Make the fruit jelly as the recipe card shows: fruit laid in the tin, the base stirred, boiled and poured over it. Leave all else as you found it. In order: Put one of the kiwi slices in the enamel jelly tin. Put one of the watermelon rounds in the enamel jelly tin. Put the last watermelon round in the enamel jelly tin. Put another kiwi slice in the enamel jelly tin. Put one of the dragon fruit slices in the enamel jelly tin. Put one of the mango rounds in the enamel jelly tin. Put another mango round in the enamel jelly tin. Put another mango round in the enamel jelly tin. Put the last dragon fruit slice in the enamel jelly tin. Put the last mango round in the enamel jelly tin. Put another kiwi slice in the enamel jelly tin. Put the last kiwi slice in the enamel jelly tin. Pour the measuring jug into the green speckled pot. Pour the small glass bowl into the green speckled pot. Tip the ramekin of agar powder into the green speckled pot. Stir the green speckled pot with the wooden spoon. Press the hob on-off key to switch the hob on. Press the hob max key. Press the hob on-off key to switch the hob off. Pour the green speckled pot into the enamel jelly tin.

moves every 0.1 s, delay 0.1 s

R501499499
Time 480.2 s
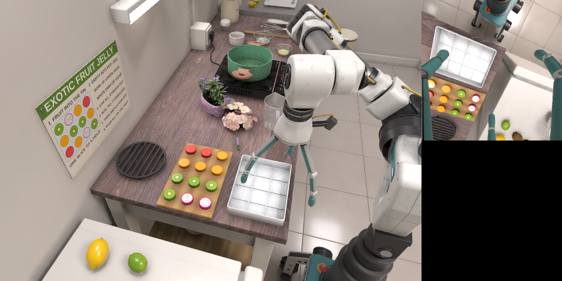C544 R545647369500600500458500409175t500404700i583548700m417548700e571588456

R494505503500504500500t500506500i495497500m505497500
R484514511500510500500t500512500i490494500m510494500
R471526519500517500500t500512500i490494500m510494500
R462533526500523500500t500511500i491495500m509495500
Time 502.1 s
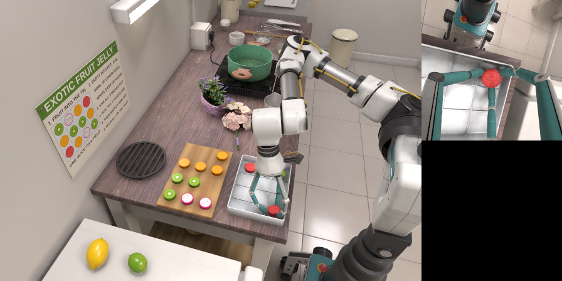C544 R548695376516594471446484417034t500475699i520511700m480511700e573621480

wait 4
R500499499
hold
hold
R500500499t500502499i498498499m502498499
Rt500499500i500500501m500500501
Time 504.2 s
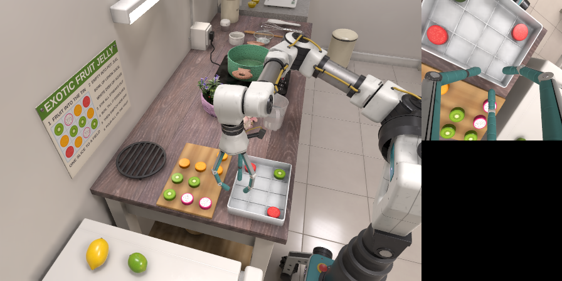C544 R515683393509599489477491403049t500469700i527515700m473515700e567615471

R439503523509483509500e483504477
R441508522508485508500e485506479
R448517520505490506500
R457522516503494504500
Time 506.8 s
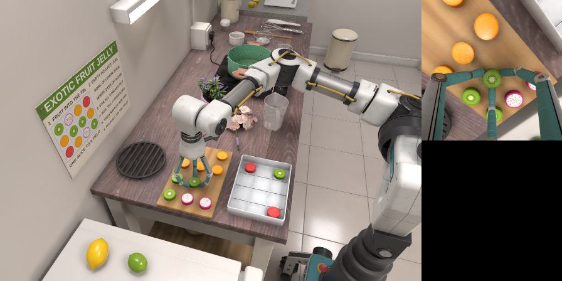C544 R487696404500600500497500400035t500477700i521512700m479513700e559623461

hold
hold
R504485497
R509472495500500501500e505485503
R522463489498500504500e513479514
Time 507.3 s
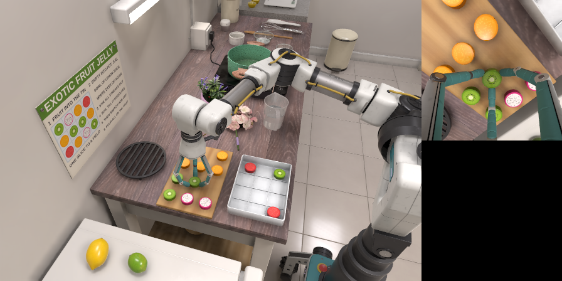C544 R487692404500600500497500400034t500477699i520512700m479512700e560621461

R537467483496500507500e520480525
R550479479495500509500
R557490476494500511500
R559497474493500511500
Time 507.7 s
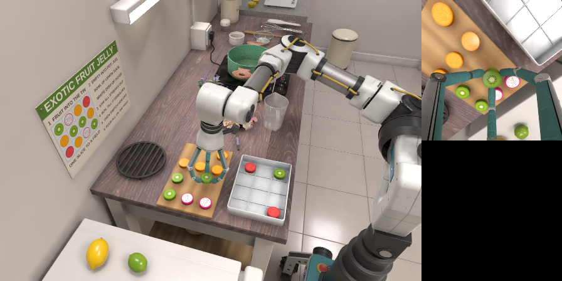C544 R502684397489599495498495400034t500477699i520512700m479512700e568615472

R560499473493500512500
R560502473493500511500e522505526
R556506474494500511500e518506521
R537518478495500507500e508512512
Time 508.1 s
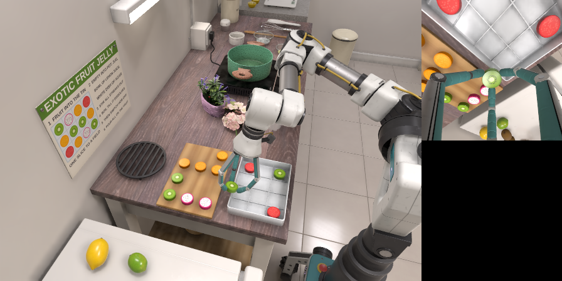C544 R521684388474596487499487401034t500477699i520512700m479512700e576616481

R515529484497499504500
R498532489
R493527493
R496515495
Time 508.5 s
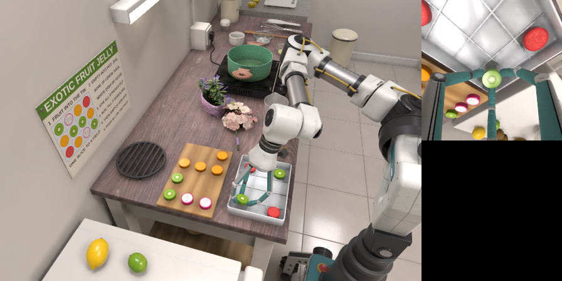C544 R524694384471595485500484401034t500477699i520512700m479512700e574623481

R499507498
hold
hold
hold
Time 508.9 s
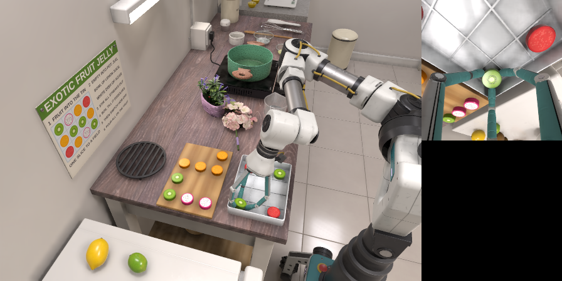C544 R523696383471595485500484401034t500477699i520512700m479512700e574624481

R500499498t500503500i496498499m504497499
R500500498t500501500i499499500m501499500
R500499498t500499500i501500500m499500500
R502496499i501501500m499501500
R506482502t500498500i502501500m498501500
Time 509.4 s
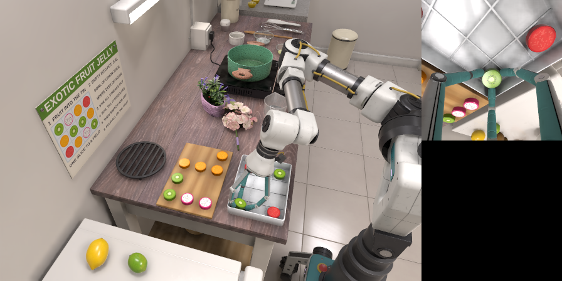C544 R523696383471595485500484401036t500476700i521512700m478513700e573624481

R507469504501500499500t500498500i502501500m498501500
R496463504504496496500t500494500i505503500m495503500
R480467501507492491500i504502500m497502500
R465478497509488487500
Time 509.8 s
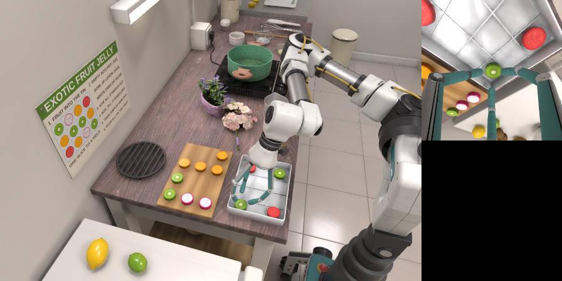C544 R524686385474596486502486401045t500472700i525515700m475515700e574616479

R456489494510486485500
R450499493510486485500
R447507493510487486500e465502446
R449516494508491491500e470507451
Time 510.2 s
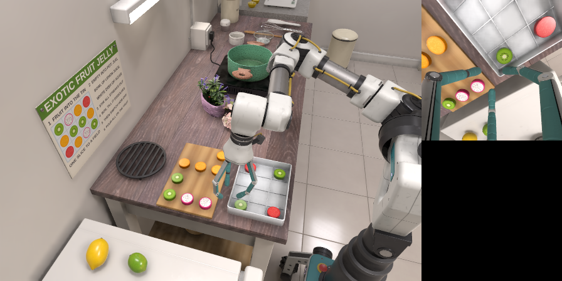C544 R509683384493600495516496401048t500470700i526515700m474515700e562614462

R456521495505495495500
R472518498
hold
R497502500
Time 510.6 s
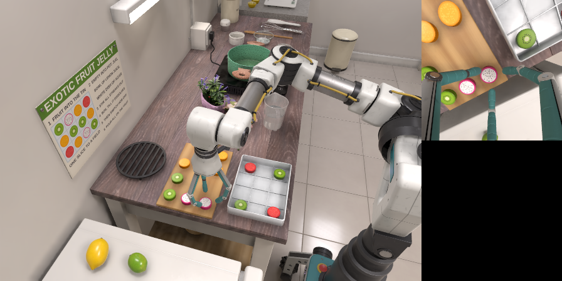C544 R496690383501600500523500403048t500470700i526515700m474515700e556618452

hold
hold
R501506499
R502512498
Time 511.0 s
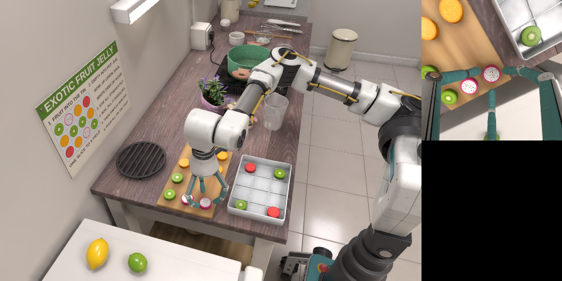C544 R495690383500600500523500403048t500470700i526515700m474515700e556618453

R502515498500499500500
R501513498
hold
hold
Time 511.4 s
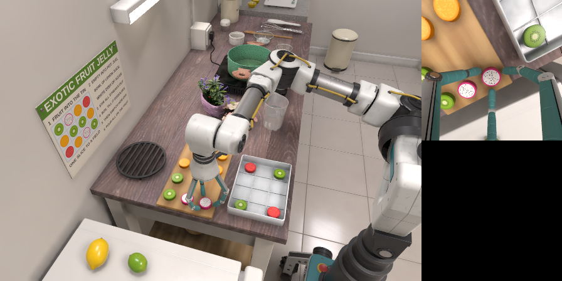C544 R496695383500600500523500403048t500470700i526515700m474515700e556621453

hold
hold
Rt500506500i495497500m505497500
R501500499
Rt500506500i495497500m505497500
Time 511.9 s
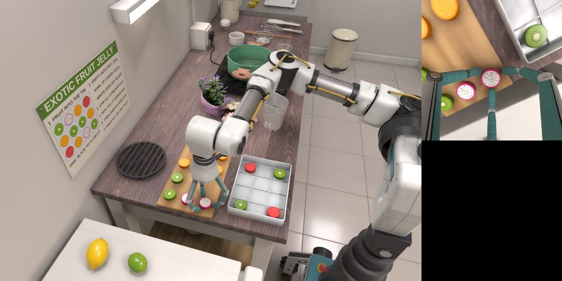C544 R496695383500600500523500403039t500475700i523513700m477513700e556621453

Rt500506500i495497500m505497500
Rt500501500i495497500m501499500
Rt500503499i496498499m504497499
Rt500505498i494496497m507496497
hold
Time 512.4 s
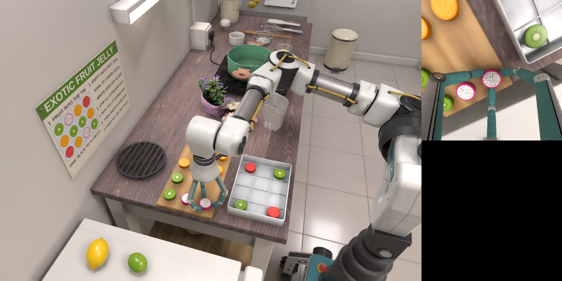C544 R496696383500600500523500403035t500477700i520512700m479512700e556621453

hold
Rt500504499
Ri494497499m505497499
hold
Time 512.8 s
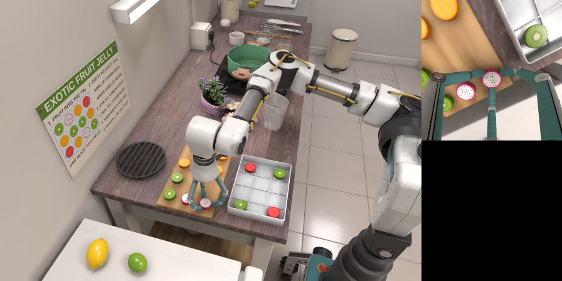C544 R496696383500600500523500403034t500477699i520512699m480512699e556621453

hold
R504484500
R509471502501500501500
R523463507501500502500e513477516
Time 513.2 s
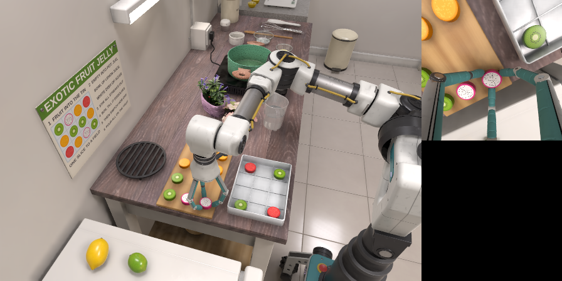C544 R497692384500600500523500403034t500477699i520512700m480512699e556619454

R538468512501500503500
R551478517501500504500
R558490519502500505500
R560499520502500505500
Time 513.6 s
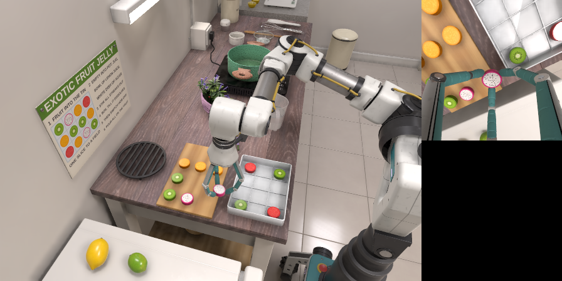C544 R512683389494600501523503403033t500477699i520512700m480512699e565612466

R557505519502500505500e529496537
R540517514e520505528
R521530508e508513515
R505534503
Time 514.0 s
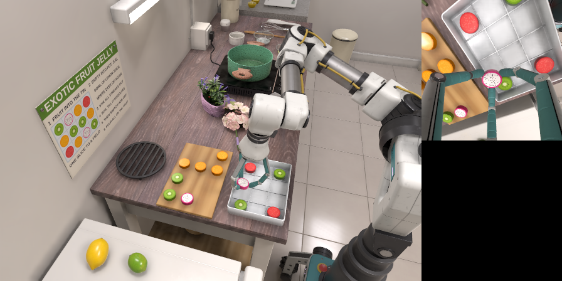C544 R527688395489599503523505403033t500477699i520512700m480512699e572613476

R498529500
R499516499
hold
hold
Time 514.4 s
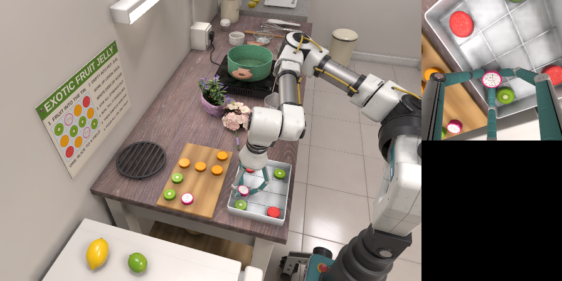C544 R527696396490599503523505403033t500477699i520512700m480512699e571617476

hold
R500500498t500503499i497497499m504498499
Rt500501500i499499500m501499500
Rt500499500i501500500m499500500
R501496499t500498500i501501500m499501500
R502485499t500498500i502501500m498501500
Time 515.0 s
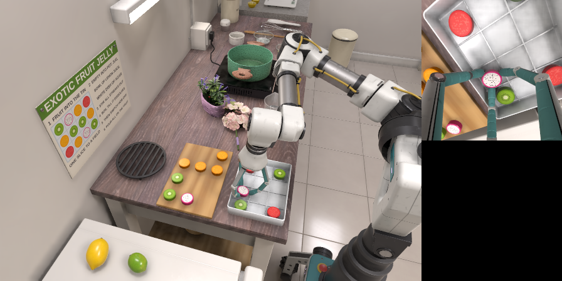C544 R526696396490599503523505403035t500477699i521512700m479512700e571617476

R502473499t500497500i502501500m498502500
R496464505500500499500t500495500i505503500m495503500
R487463514499500497500t500495500
R474473526499501495500
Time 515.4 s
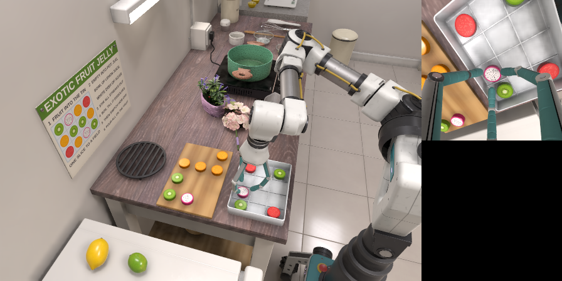C544 R526687397491600503523505403044t500472699i524514700m475515700e573612477

R465486534498501494500e505502506
R461501537499500494500
R461511537499500495500
R467518532
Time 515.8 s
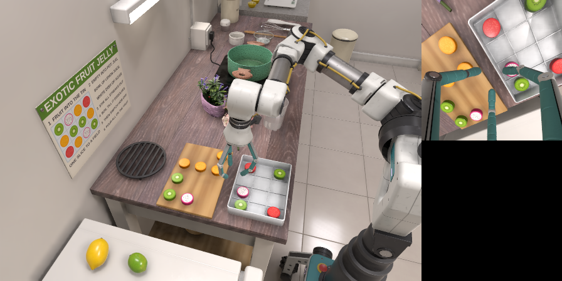C544 R515683408498600501523501403048t500470699i526515700m474516700e574614479

R473521525500500499500
R484515515
hold
hold
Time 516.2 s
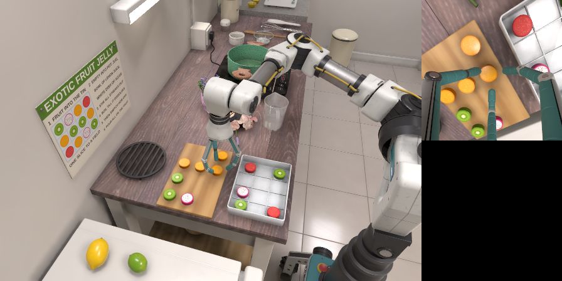C544 R506690417500600500523500403048t500470699i526515700m474516700e573619479

hold
hold
R501506498
R502512498
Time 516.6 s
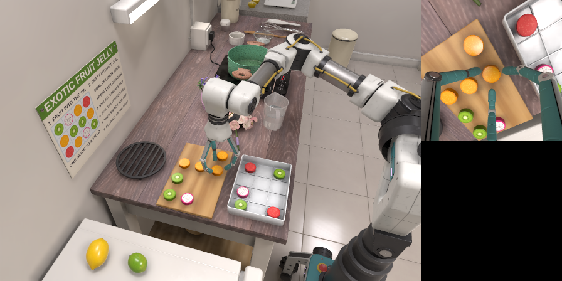C544 R506690417500600500523500403048t500470699i526515700m474516700e573619479

R502515498
R501512499
R500507499
hold
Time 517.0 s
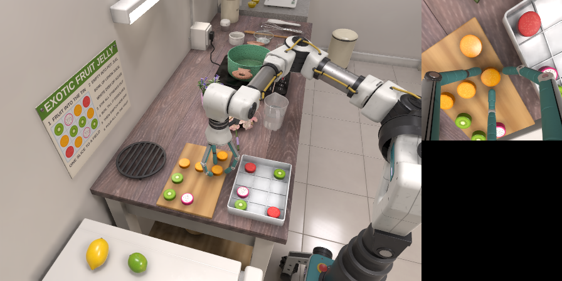C544 R506695417500600500523500403048t500470699i526515700m474516700e573622480

hold
hold
Rt500502500i497498500m503498500
R501499499t500505500i495497500m505497500
hold
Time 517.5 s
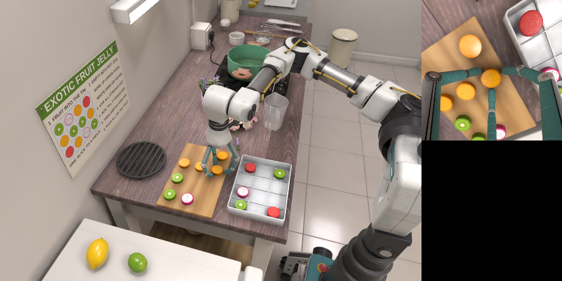C544 R506695417500600500523500403043t500472699i524514700m476514700e573622480

Rt500505500i495497500m504497500
Rt500505500i495497500m504497500
Rt500500501i495497500m501499500
Rt500503499i495497498m505497498
R501497498t500504499i494497498m506496498e501496500
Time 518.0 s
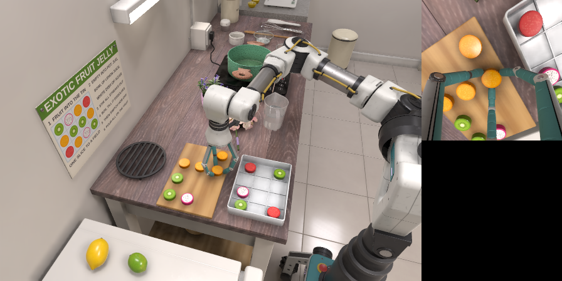C544 R506695417500600500523500403036t500475700i520511700m478512700e573622480

R504484497t500505498i496498498m506497498
R511469495
R528464490501500502500
R545469485501500504500t500503499i495497498
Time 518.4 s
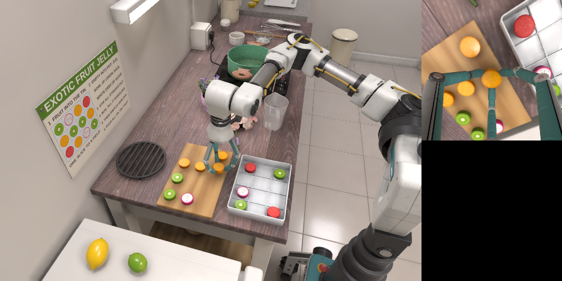C544 R509688416499600501523501403035t500476699i520512700m479512699e575617481

R558482481502500506500e524484518
R561494480502500507500e523488517
R547514484502500505500
R528530490501500503500
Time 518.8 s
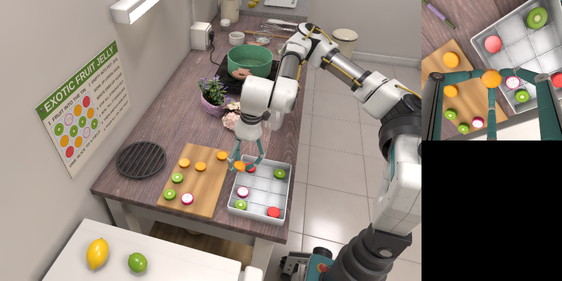C544 R528685410490599503523505403034t500476699i520511699m479512699e582612486

R511536495
R502531498
R500517498
hold
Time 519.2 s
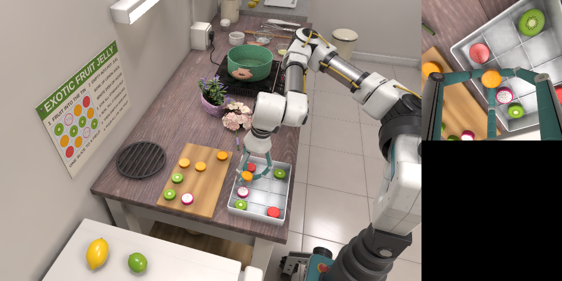C544 R531696409490599503523505403034t500476699i520511699m479512699e581619487

R500501499
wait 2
Ri497498499m504497499
R501500499t500501500i499499500m501499500
Rt500499500i501500500m499500500
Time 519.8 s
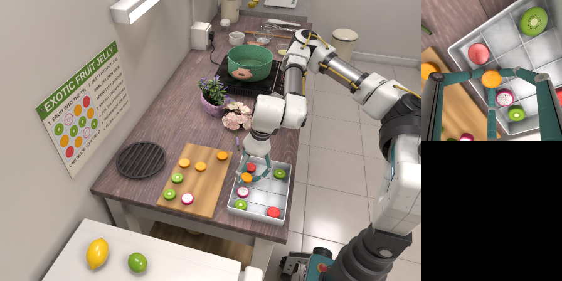C544 R531696409490599503523505403035t500476699i520511699m479512700e581619487

R501496498t500498500i501501500m499501500
R502481498t500498500i502501500m498501500
R503466498500501500500t500498500i502501500m498501500
R500461503499507500500t500496500i505503500m496502500e510477501
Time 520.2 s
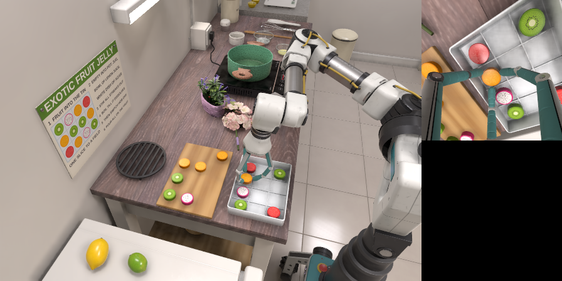C544 R531691409490599503522505403039t500474699i522512699m477513700e582617487

R495466508499514499500
R489478513499519498500
R486489515498522498500
R485496516498523498500
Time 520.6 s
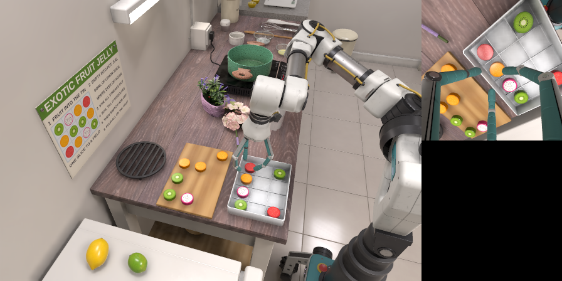C544 R528683413492600503503503400047t500470699i526515699m474515700e584611487

R485499517498524498500
R485499517498524498500
R485499516498524498500
R485499517499524498500
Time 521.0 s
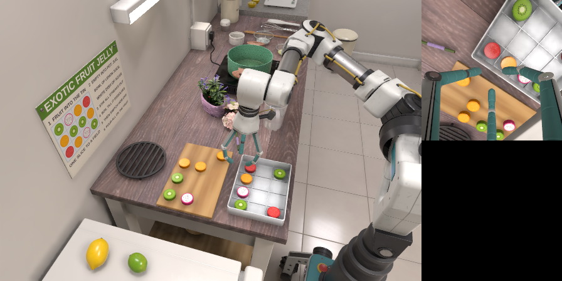C544 R523682419496600502474501403047t500470699i526515699m474515700e585612488

R485500517499524498500e501500501
R483502519499523498500e501500501
R480506522498522498500
R478515526499516499500
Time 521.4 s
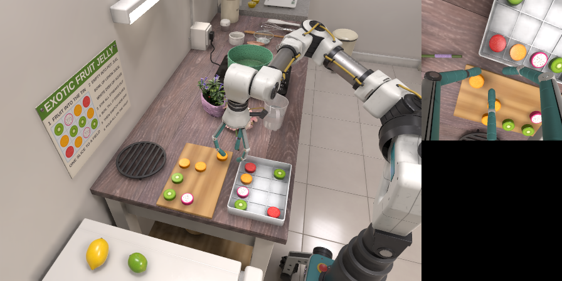C544 R517683426499600501448500415047t500470699i526515699m474515700e585612488

R477523527499510499500
R484519519
R492510509
hold
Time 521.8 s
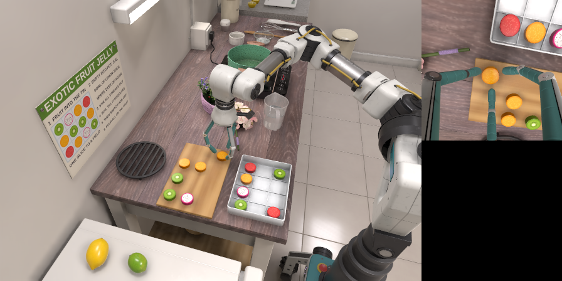C544 R511690434501600499441500420047t500470699i526515699m474515700e584616489

hold
hold
hold
R500506499
R499512498
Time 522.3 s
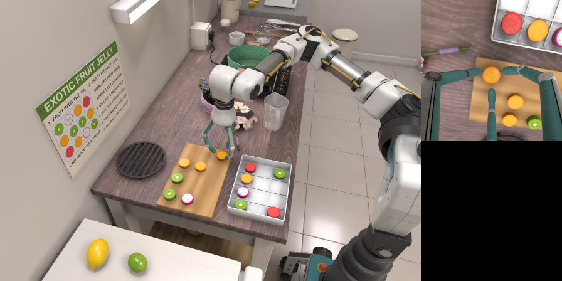C544 R511690434500600500441500420047t500470699i526515699m474515700e584617489

R499515498
R499512498
R500507499
R501503499
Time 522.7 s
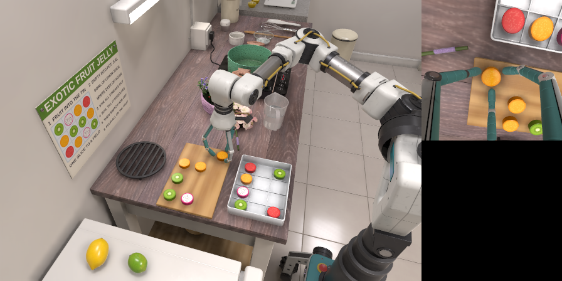C544 R510695434500600500441500420047t500470699i526515699m474515700e584619489

hold
hold
hold
Rt500504500i496498500m505497500
hold
